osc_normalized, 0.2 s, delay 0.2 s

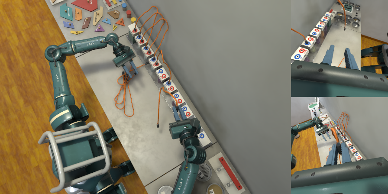R 483 -30 540, 26 87 -42, 96 -28 0, 12. L 438 279 318, 12 -86 -50, -99 -13 0, 30. Base. Camera 235 -139 1429, 17 23 -96, 88 -48 4

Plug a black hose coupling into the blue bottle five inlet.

[0.000, 0.000, 0.000, 0.000, 0.000, 0.000, 1.00, 0.000, 0.000, 0.000, 0.000, 0.000, 0.000, 0.45, 0.000, 0.000, 0.000]
